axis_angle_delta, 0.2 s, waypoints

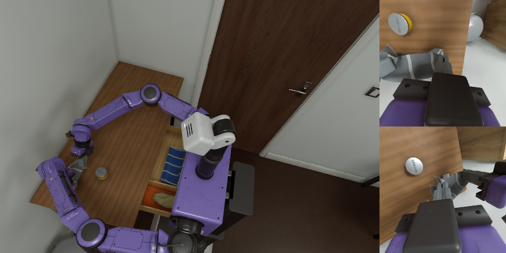R 604 -26 294, 1 42 -91, 17 89 42, 3. L 630 78 259, 0 -3 -100, 26 96 -3, 2. Base. Camera 138 354 1365, 1 -58 -82, -97 -21 14

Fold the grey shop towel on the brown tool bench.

right position: 0.1 -0.2 1.2; rotation: -0.95 -0.30 -0.12 5.1; gripper: 0.1
left position: 0.0 0.5 2.2; rotation: -0.96 0.02 0.28 4.7; gripper: 0.0
base: 0.0 0.0 0.0
